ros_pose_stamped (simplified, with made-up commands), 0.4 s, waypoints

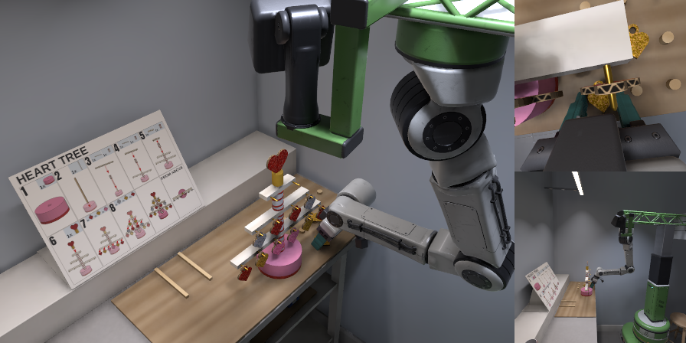R 623 -229 29, 42 -6 -91, -14 -99 0, 49. Base. Camera 169 640 962, 50 -64 -58, -81 -59 -4
pose: {position: {x: 0.6231, y: -0.2291, z: 0.0291}, orientation: {x: 0.974, y: -0.070, z: 0.216, w: 0.016}}
gripper: {position: 0.0488}
base: {forward: 0.0000, left: 0.0000, turn_left: 0.000}

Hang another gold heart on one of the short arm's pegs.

pose: {position: {x: 0.6231, y: -0.2292, z: 0.0296}, orientation: {x: 0.973, y: -0.070, z: 0.220, w: 0.014}}
gripper: {position: 0.0378}
